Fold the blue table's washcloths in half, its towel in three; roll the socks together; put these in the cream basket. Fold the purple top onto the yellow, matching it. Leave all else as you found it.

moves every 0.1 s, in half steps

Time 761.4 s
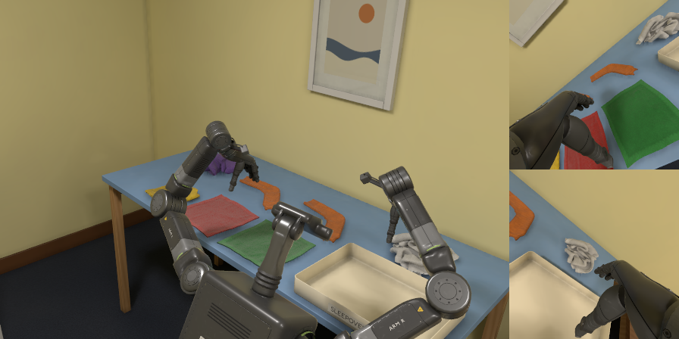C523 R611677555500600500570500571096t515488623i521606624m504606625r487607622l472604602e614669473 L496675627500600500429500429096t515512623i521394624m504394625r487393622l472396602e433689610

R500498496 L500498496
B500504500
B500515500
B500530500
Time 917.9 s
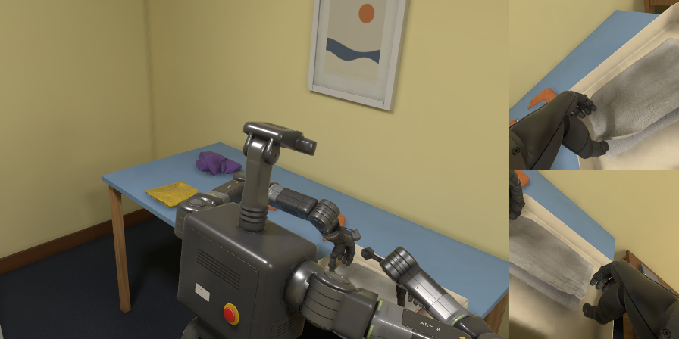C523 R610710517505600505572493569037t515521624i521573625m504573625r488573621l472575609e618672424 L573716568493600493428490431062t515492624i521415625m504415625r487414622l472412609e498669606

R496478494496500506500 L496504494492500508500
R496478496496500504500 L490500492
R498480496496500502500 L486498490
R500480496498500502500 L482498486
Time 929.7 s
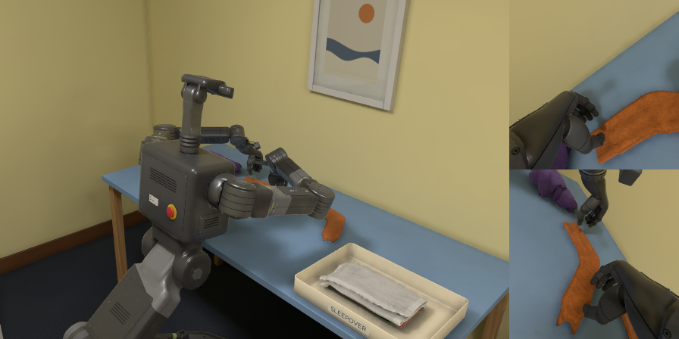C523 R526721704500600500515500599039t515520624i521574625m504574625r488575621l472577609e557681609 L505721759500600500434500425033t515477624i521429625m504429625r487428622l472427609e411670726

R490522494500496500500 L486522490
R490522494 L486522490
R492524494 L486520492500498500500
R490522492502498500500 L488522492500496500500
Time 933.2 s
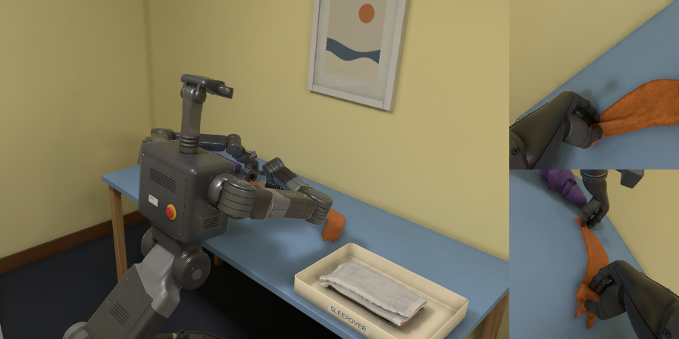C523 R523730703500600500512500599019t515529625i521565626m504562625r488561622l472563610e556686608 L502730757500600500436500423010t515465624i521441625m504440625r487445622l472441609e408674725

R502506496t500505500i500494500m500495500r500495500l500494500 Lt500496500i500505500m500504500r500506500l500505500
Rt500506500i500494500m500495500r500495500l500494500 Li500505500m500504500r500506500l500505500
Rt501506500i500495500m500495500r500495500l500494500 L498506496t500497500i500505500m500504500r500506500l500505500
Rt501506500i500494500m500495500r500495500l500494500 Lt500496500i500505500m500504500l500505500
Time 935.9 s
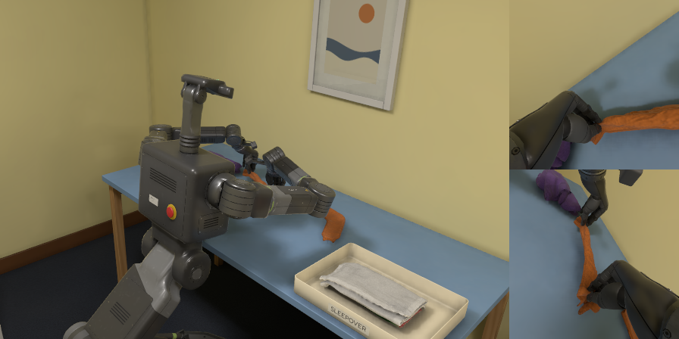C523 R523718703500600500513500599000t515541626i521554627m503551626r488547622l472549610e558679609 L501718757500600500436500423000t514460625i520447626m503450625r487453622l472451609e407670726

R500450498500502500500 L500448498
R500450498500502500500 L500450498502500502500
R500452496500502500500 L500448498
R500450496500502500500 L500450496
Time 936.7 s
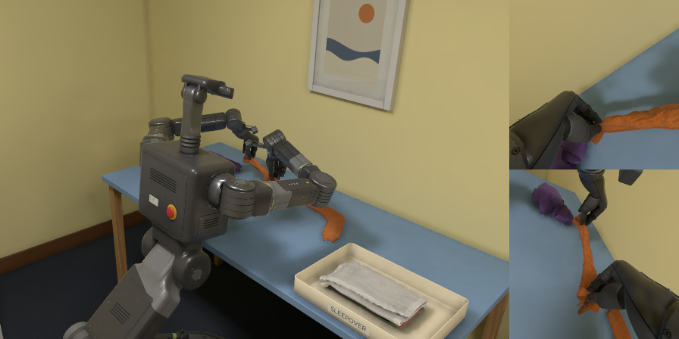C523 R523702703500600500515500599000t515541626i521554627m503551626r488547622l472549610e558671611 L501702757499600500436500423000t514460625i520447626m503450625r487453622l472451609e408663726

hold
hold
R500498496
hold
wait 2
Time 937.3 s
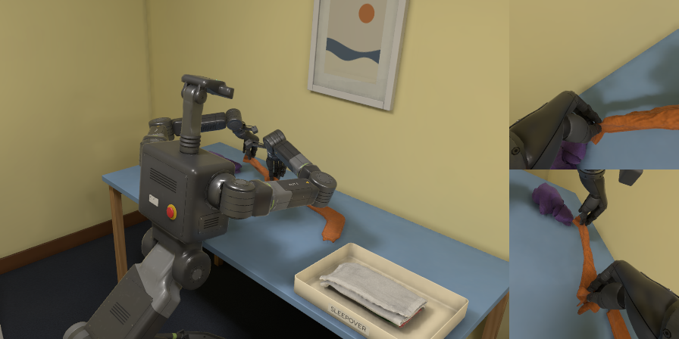C523 R523702703500600500515500599000t515541626i521554627m503551626r488547622l472549610e558671611 L501702757499600500436500423000t514460625i520447626m503450625r487453622l472451609e408663726

R534498474500502500500 L538498474
R568496450500504500500 L578496450500502500500
R590496436500506500500 L604496436500504500500
R588496436 L604494438e594498494
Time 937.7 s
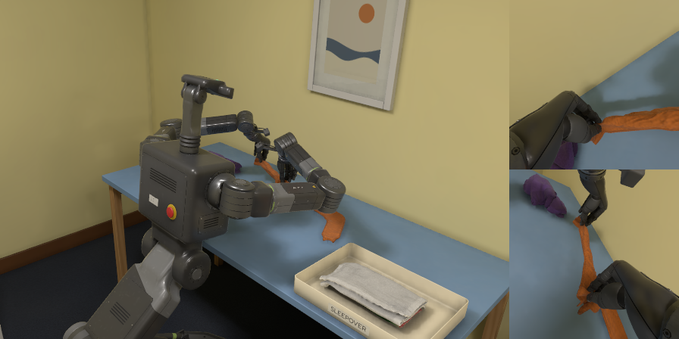C523 R536702694500600500518500598000t515541626i521554627m503551626r488547622l472549610e564671602 L516702748499600500435500424000t514460625i520447626m503450625r487453622l472451609e419664727

R580496442500504500500 L594496442500502500500e590494490
R574496444 L588494444500502500500
R572498446500504500500 L584496446500504500500
R572496448500504500500 L584496446
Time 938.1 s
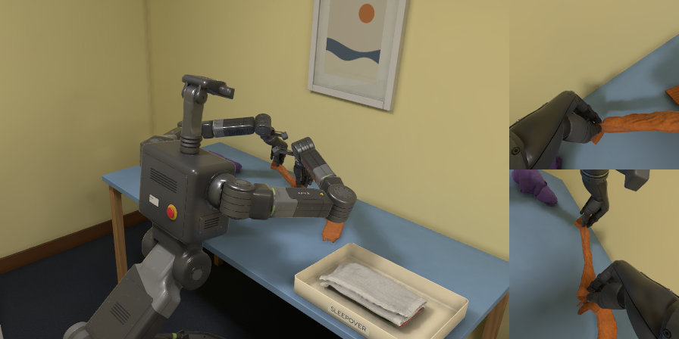C523 R549702685500600500519500598000t515541626i521554627m503551626r488547622l472549610e570672588 L532702739499600500434499425000t514460625i520447626m503450625r487453622l472451609e437663724

R570496448498504500500 L582496448502504498500
R566496450498504500500 L580496450
R564496454500504500500 L574496454e576492466
R562496456500504500500 L570498456500502500500e572490462
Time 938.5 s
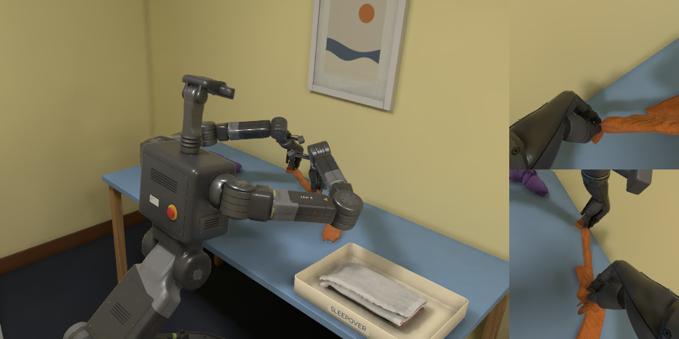C523 R565701674500600500523500597000t515541626i521554627m503551626r488547622l472549610e573671576 L550701728499600500432500426000t514460625i520447626m503450625r487453622l472451609e453663718

R558498458500504500500 L566496460500504500500e566492460
R554498460500504500500 L564498460500504498500e564496458
R550498462500504500500 L560498462
R548496464 L556498464500502498500
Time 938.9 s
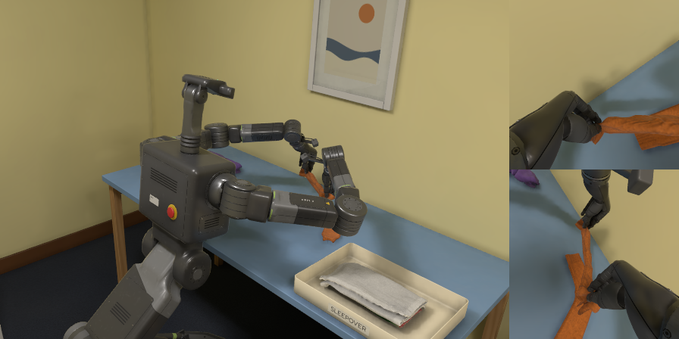C523 R576701666500600500525500597000t515541626i521554627m503551626r488547622l472549610e573670567 L563701720500600500431500428000t514460625i520447626m503450625r487453622l472451609e466661710

R544496466500504500500 L552496466500504500500
R542498468500504500500 L550496468
R540496470500504498500 L546496470
R536496474500504498500 L542498474500502498500
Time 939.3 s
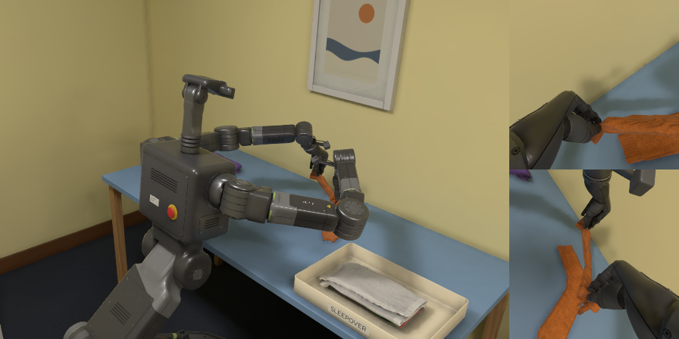C523 R585701660500600500528500596000t515541626i521554627m503551626r488547622l472549610e574670561 L574701714499600500430499429000t514460625i520447626m503450625r487453622l472451609e476661700

R534496476500504500500 L540498476500504498500e540486454
R530498478500504500500 L536498478500504498500e534480456
R526498478500504500500 L532494480
R524498480500504500500 L528494480500502498500
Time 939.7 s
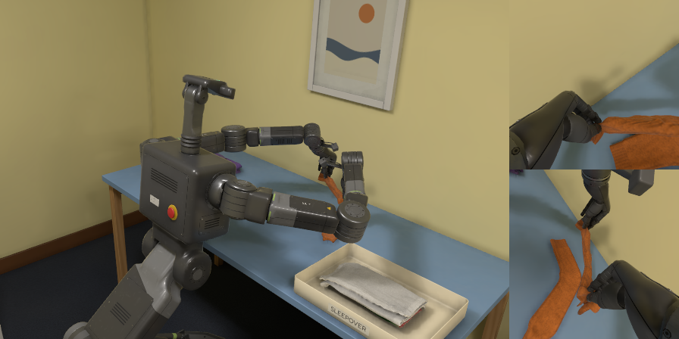C523 R592701655500600500530500595000t515541626i521554627m503551626r488547622l472549610e573670557 L582701710500600500428500431000t514460625i520447626m503450625r487453622l472451609e483658692

R522498484500504500500 L524496482500504500500
R518498486500504498500 L522498486
R514496488500504498500 L518498488
R512496488500504500500 L514498488502502498500
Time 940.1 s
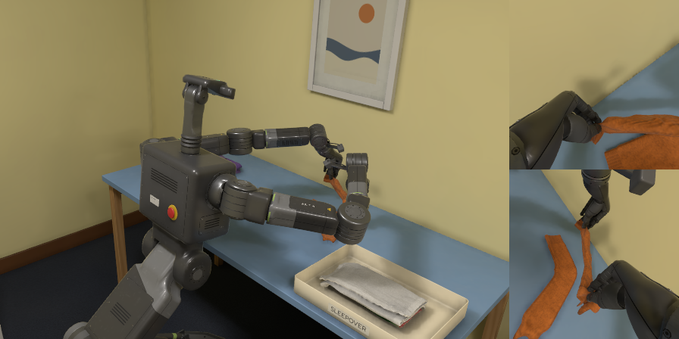C523 R596701652500600500533500594000t515541626i521554627m503551626r488547622l472549610e573670555 L587701707499600500427499432000t515460625i520447626m503450625r487453622l472451609e489657682

R510496492500504500500 L510498490502504498500
R506498494500504500500 L504498494
R504498496500504500500 L502498496500502500500
R502504498 L500504498500502500500
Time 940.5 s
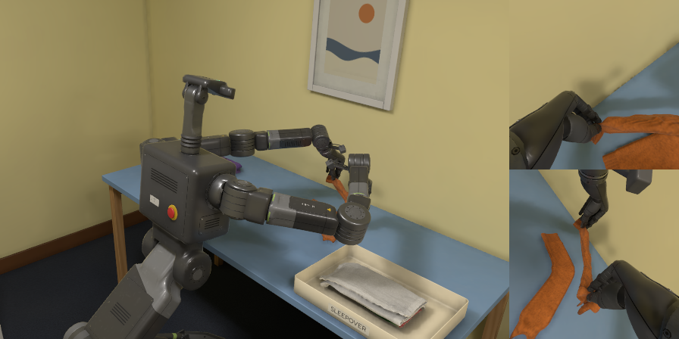C523 R597701651500600500535500594000t515541626i521554627m503551626r488547622l472549610e573670554 L589701706500600500425500434000t515460625i520447626m503450625r487453622l472451609e491656677

R500526498 L498526498
R498548500 L494548498
R496540500 L494540498
L494516500
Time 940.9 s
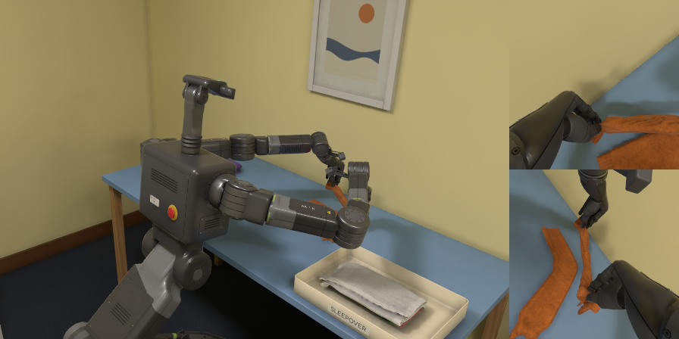C523 R598709651500600500535500594000t515541626i521554627m503551626r488547622l472549610e573672553 L589709706500600500425500434000t515460625i520447626m503450625r487453622l472451609e492660676

hold
hold
hold
hold
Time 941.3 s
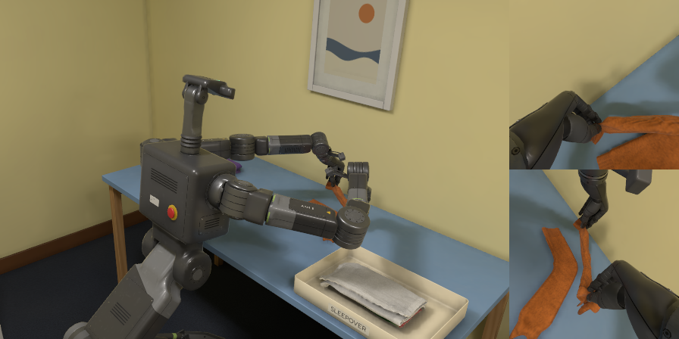C523 R598709651500600500535500594000t515541626i521554627m503551626r488547622l472549610e573672553 L589709705500600500425500434000t515460625i520447626m503450625r487453622l472451609e491660676

hold
R496498502
hold
R496496502
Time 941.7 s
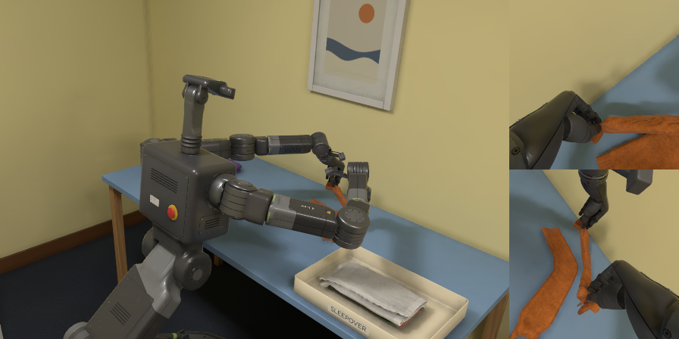C523 R597709651500600500535500594000t515541626i521554627m503551626r488547622l472549610e573672553 L589709705500600500425500434000t515460625i520447626m503450625r487453622l472451609e492660676

hold
hold
hold
R490506500 L488506500500502500500
R484514500 L480514500500504500500
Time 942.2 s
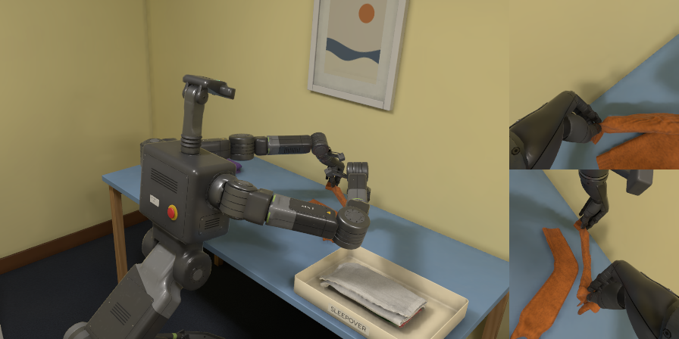C523 R597710651500600500535500594000t515541626i521554627m503551626r488547622l472549610e573672553 L588710705500600500424500435000t515460625i520447626m503450625r487453622l472451609e491661678

R480520498500502498500 L474520502498504500500
R478518500 L474520498498504498500
R478518498 L474520496
R478518498 L474518496500504500500
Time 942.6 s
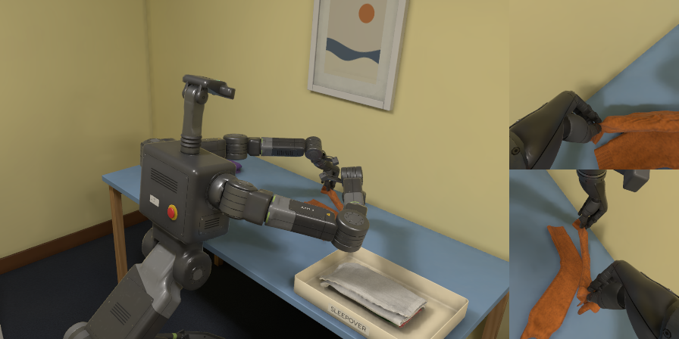C523 R593714651501600500536500593000t515541626i521554627m503551626r488547622l472549610e572674552 L584714705501600500423500436000t515460625i520447626m503450625r487453622l472451609e485665689

R478518496 L474516498500504500500e482506530
R476518496 L474516496500504500500
R474516496 L474514498500504500500
R474516496 L472516496
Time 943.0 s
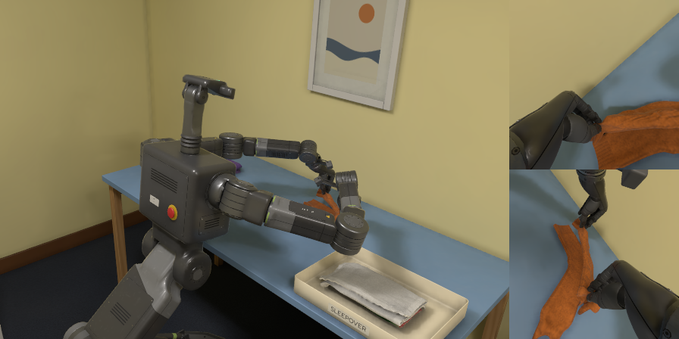C523 R588718651501600500536499593000t515541626i521554627m503551626r488547622l472549610e571676550 L579718705500600500421500438000t515460625i520447626m503450625r487453622l472451609e480666695

R474516498 L474516498498504500500
R474516498 L474516496
R474516498 L474518496500502500500
R476516496 L474518496500502500500
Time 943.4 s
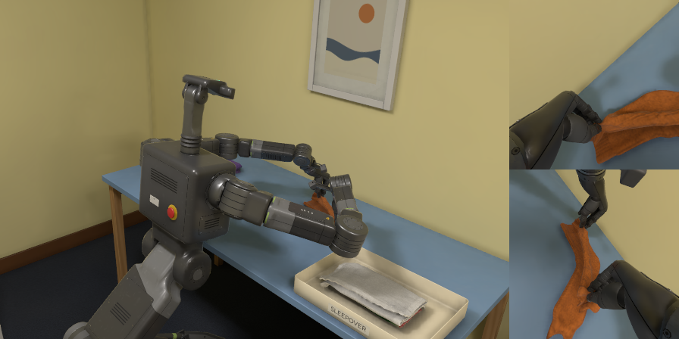C523 R584722650501600500536500593000t515541626i521554627m503551626r488547622l472549610e571677549 L574722704500600500420500440000t515460625i520447626m503450625r487453622l472451609e476669700

R476516496 L476518496
R476518496 L476518498500502500500
R476520498 L478518496
R480518498 L478518498500502500500
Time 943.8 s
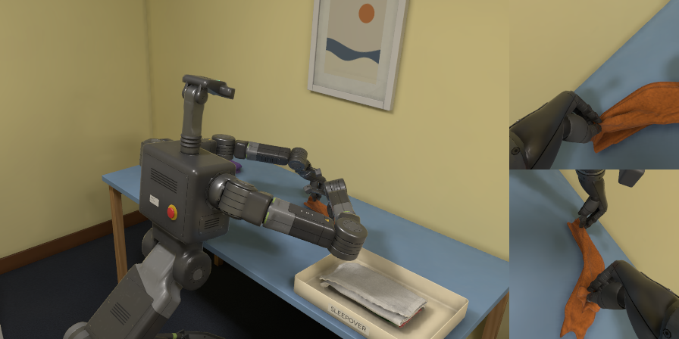C523 R580726649501600500536499593000t515541626i521554627m503551626r488547622l472549610e570679548 L570726703500600500419500441000t515460625i520447626m503450625r487453622l472451609e472671703

R486512498
L492502500
hold
R498496500
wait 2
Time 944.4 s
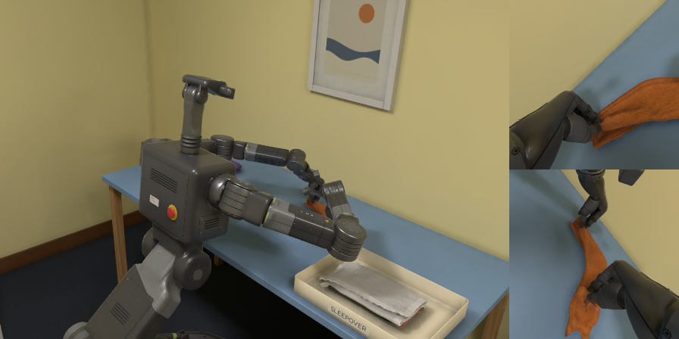C523 R579727649500600500536500593000t515541626i521554627m503551626r488547622l472549610e570680547 L569727703500600500419500441000t515460625i520447626m503450625r487453622l472451609e471672704

hold
L496498502
hold
L496498502
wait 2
Rt504530486i499483493m502493496r499503500l499502500 Lt504472487i499517493m501505497r500497500l500497501
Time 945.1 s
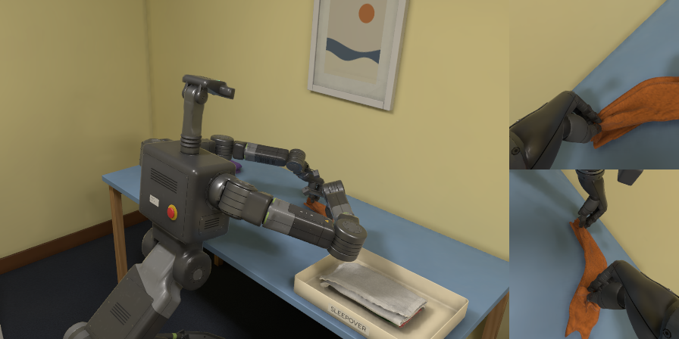C523 R579727649500600500536500593000t515541626i521554627m503551626r488547622l472549610e570680547 L569727703500600500419500441000t515460625i520447626m503450625r487453622l472451609e470672704

Rt502508495i500500498m501508499r499514502l498511501 L498498500t502492495i500501498m501492500r499487501l498489502
R496498498t500482499i499516500m501524501r499526502l497526501 Lt501515500i501483500m501480501r499474502l499477501
Rt500472500i498525499m500526501r500530500l501525500 Lt500525500i501479499m501476501r500478500l500475500
Rt500469500i499525499m501519500r501520498l503521499 L498498500t500527501i500479499m500482500r501487499l502484499
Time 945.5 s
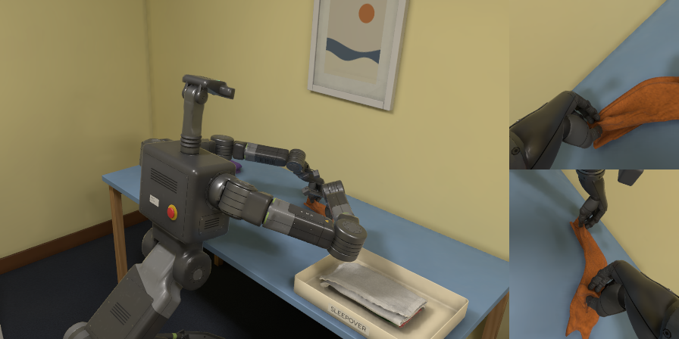C523 R579727649500600500536500593025t515529625i521567626m504571627r486571624l470571611e570680547 L569727703500600500419500441021t515470624i521434626m504433626r486432623l471431611e470672704

R498498498t500483500i500514499m500509499r501510498 Lt500514500i500489499r501492498l502493499
Rt500494499i500504499l501506499 Lt500503500i500496500m500497500l501496499
R498498498 L498498498
R496498498t500501500i500499500
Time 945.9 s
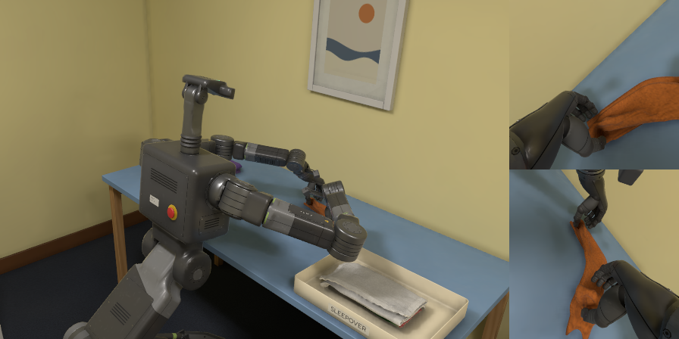C523 R579727649500600500536500593052t515513624i521581625m504580626r487581622l472582609e570680547 L569727703500600500419500441044t515483624i521423625m504424625r487424622l472422610e471672704

L498500500i500501500
R496498498498498500500
R498498498 L498498500
R498498498500500500500
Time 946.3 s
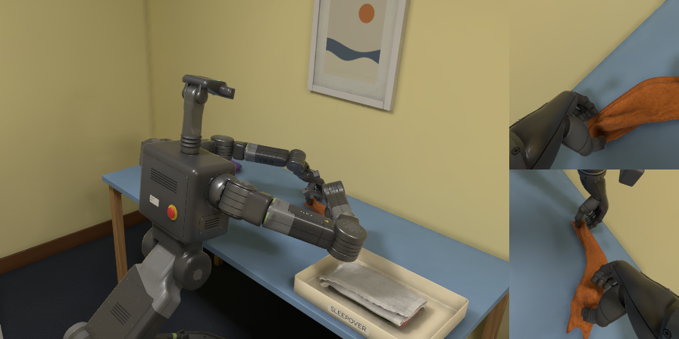C523 R578727648500600499535500594052t515514624i521580625m504580626r487581622l472583609e570680547 L569727703500600500419500441044t515483624i521424625m504424625r487424622l472421610e471673704

L498498500
L498498500
hold
hold
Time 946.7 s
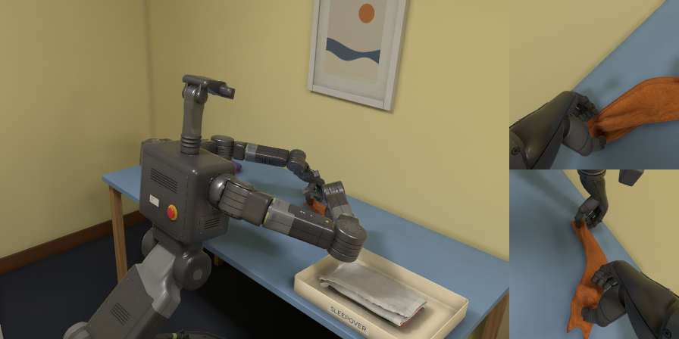C523 R578727648500600500536500593052t515514624i521580625m504580626r487581622l472583609e570680546 L569727703500600500419500441044t515483624i521424625m504424625r487424622l472421610e471673704

R496476494 L498472498500498500500
R494456490 L498446498
R492448488 L500434498
R492460488 L496444500502502500500e502466504
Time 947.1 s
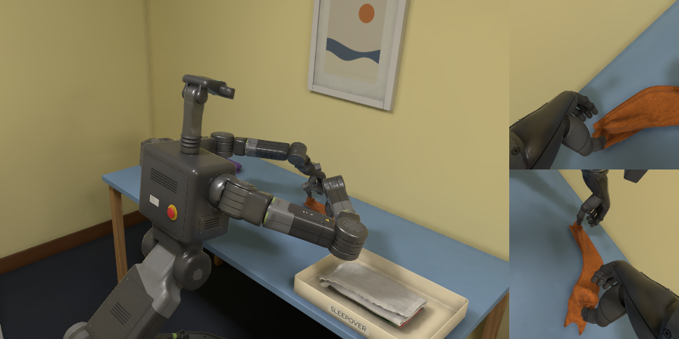C523 R578720646500600500536500593051t515514624i521580625m504580626r487581622l472583609e570677545 L570719703500600500420500441044t515483624i521424625m504424625r487424622l472421610e471669704

R494468488 L494452500500506500500
R496476490 L488458500500510500500
R494480490 L480462500500512500500
R494482490 L472462500500512500500
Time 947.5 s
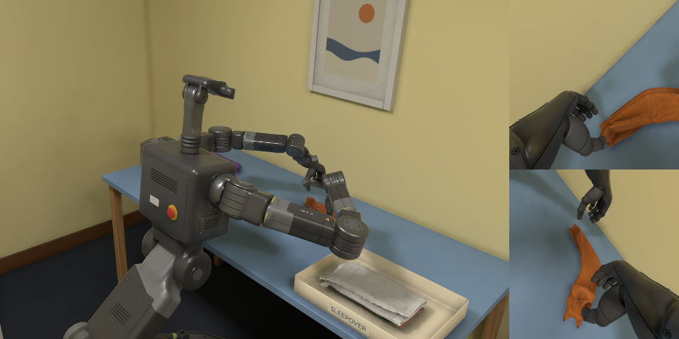C523 R577716644500600500536500593051t515514624i521580625m504580626r487581622l472583609e570675543 L567711703500600500416500446044t515483624i521424625m504424625r487424622l472421610e469664707

R494482490 L464462498500512500500
R494482492 L458464498500512500500
R494484492 L450468498500514500500
R494486492 L444470498500514500500
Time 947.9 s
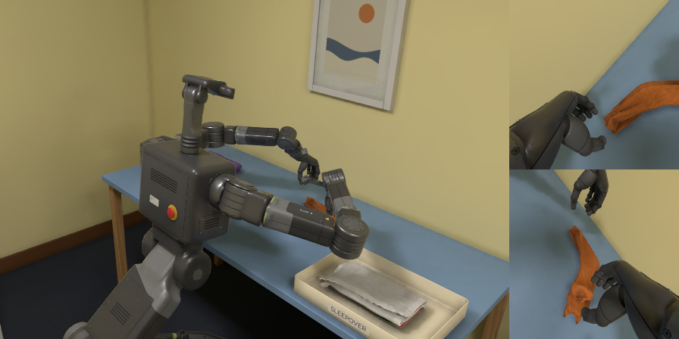C523 R576713642500600500536500593051t515514624i521580625m504580626r487581622l472583609e570674541 L559704702500600501411501454044t515483624i521424625m504424625r487424622l472421610e462662713

R494488492 L434472496498514500500
R494490492 L428476496498512500500
R496492492 L422480496500512502500e436488532
R496492492 L418484496500512502500
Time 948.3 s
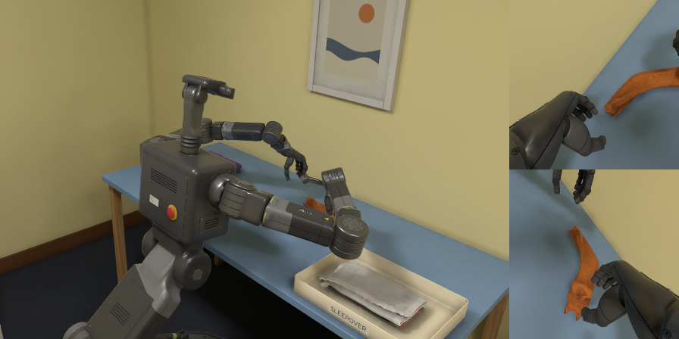C523 R576712641500600500536500593051t515514624i521580625m504580626r487581622l472583609e570673540 L545700702500600501408500462044t515483624i521424625m504424625r487424622l472421610e450660720

R496492494 L412486496500512500500
R496494494 L414492496498512500500
L442496498
L476498500500504502500
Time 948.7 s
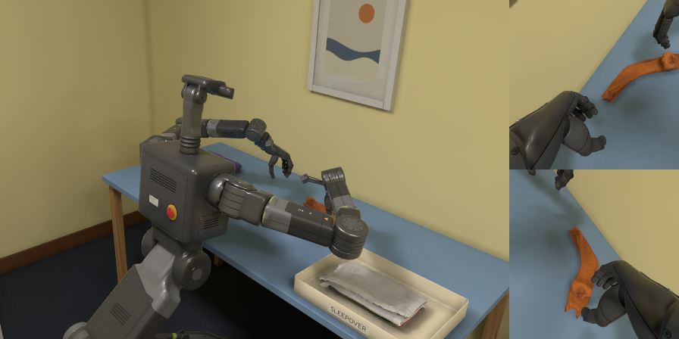C523 R575711640500600500536500593051t515514624i521580625m504580626r487581622l472583609e569672539 L531699701501600500405501468044t515483624i521424625m504424625r487424622l472421610e435660724

R498500500
hold
hold
hold
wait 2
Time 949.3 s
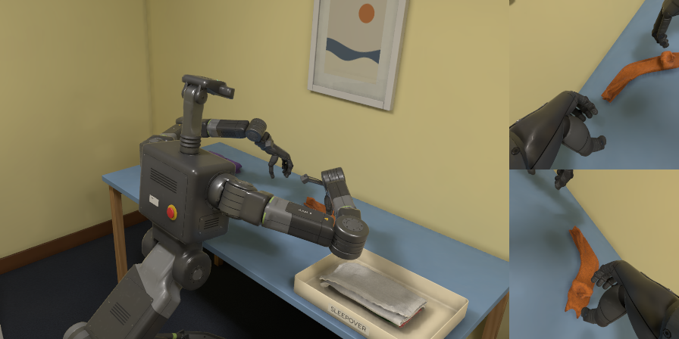C523 R575711640500600500536500593051t515514624i521580625m504580626r487581622l472583609e569672539 L531699701500600500405500468044t515483624i521424625m504424625r487424622l472421610e435660724

R498496498
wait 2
R496498500
hold
R498504506500498500500t500498500i500502500m500502500r500502500l500502500
R500512516
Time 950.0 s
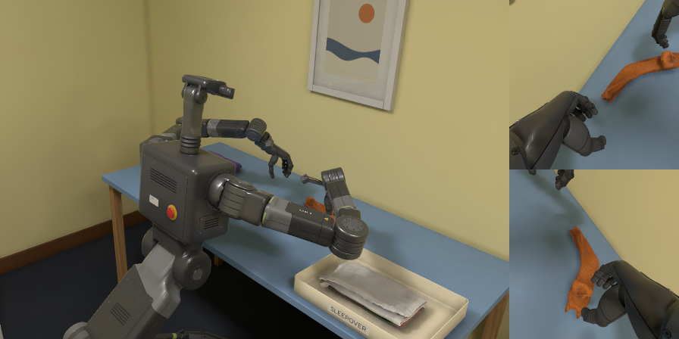C523 R575712640500600500535500594053t515513624i521581625m504581626r487582622l472584609e569672539 L531699701500600500405500468044t515483624i521424625m504424625r487424622l472421610e435660724

R500520522500498500500r500501500
R500522524500498500500
R502524520500496500500
R500524516
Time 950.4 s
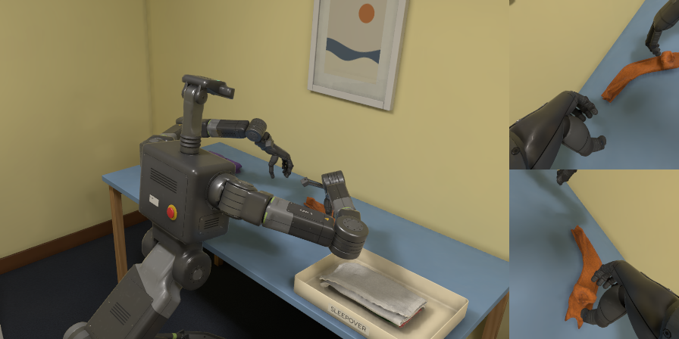C523 R576717645500600500533500594055t515512624i521582625m504582626r487582622l472585609e570675543 L531699701500600500405500468044t515483624i521424625m504424625r487424622l472421610e435660724

R500524510500498500500
R498524508500498500500
R498526504
R498528502
